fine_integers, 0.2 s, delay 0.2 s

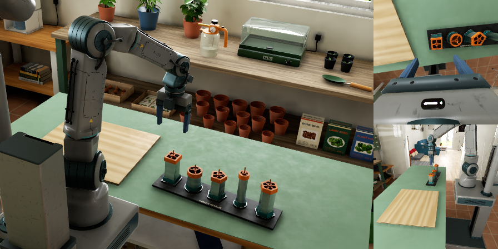R 422 -116 252, 0 1 -100, -6 -100 -1, 90. Base. Camera -868 -679 1047, 81 32 -49, 40 -91 6
42230,-11564,25211,-31309,885,42,9004,0,0,0

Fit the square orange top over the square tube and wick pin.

done
